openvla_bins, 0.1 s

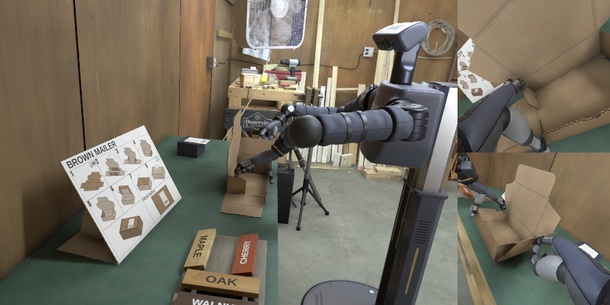R 183 -32 1633, -14 99 -7, -87 -16 -48, 0, tips 33 78 94, 29 110 121, 5 40 64, -10 38 59, -22 37 55. L 112 105 1342, -11 94 32, 99 12 1, 96, tips 14 10 124, 21 -129 107, 3 -131 107, -12 -131 105, -30 -124 84. Base. Camera 579, 6 -95 -31

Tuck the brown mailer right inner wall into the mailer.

124 127 125 135 114 127 0 128 128 128 128 128 128 128 128 128 128 128 128 128 128 128 128 128 128 128 128 128 255 128 128 128 128 128 128 128 128 128 128 128 128 128 128 128 128 128 128
